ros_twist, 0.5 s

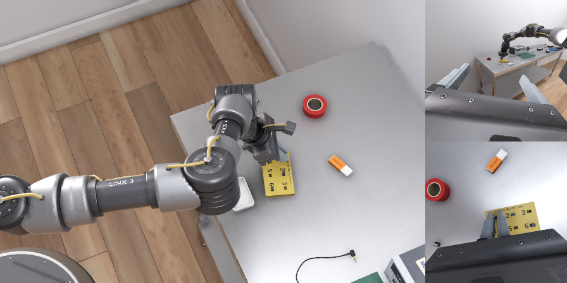R 518 -661 44, 22 -45 -87, -89 -45 0, 8. L 432 105 301, 20 -98 -7, -96 -18 -22, 110. Camera -301 -853 1550, 45 21 -87, 38 -93 -3

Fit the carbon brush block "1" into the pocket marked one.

right_twist: {linear: {x: 0.002, y: 0.001, z: -0.007}, angular: {x: 0.00, y: 0.00, z: 0.00}}
right_gripper: {position: 0.000}
left_twist: {linear: {x: 0.000, y: 0.000, z: 0.000}, angular: {x: 0.00, y: 0.00, z: 0.00}}
left_gripper: {position: 0.110}
